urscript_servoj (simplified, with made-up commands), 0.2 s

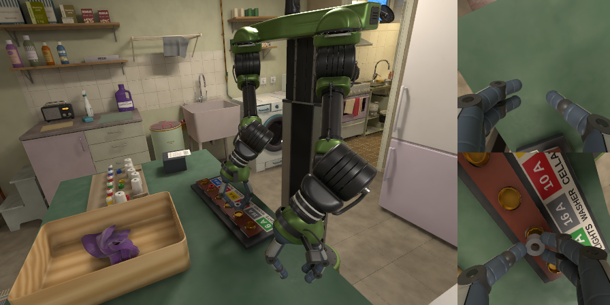R joints -50 34 84 -42 -108 -111, 503 169 83, 0 0 -100, -81 59 0, 16, tips 0 -17 145, 12 17 147, -12 16 147. L joints 32 34 90 39 -104 125, 598 472 113, 0 0 -100, 77 -63 0, 30, tips 0 24 145, 12 -23 147, -12 -23 147. Torso joints 593. Base. Camera 902 685 529, -55 -74 -38, -78 62 -7
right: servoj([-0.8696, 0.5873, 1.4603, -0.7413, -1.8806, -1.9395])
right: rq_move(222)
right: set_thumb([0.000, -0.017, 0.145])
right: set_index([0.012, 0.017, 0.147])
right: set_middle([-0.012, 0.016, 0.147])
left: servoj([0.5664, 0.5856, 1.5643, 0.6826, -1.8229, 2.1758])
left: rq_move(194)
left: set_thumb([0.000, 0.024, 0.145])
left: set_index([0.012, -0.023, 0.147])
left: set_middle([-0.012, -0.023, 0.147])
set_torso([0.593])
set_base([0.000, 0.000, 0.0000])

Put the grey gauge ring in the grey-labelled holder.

right: servoj([-0.8697, 0.5699, 1.4511, -0.7238, -1.8411, -1.9403])
right: rq_move(252)
right: set_thumb([0.000, -0.010, 0.143])
right: set_index([0.012, 0.008, 0.144])
right: set_middle([-0.012, 0.010, 0.145])
left: servoj([0.5670, 0.5859, 1.5630, 0.6831, -1.8225, 2.1750])
left: set_thumb([0.000, 0.024, 0.146])
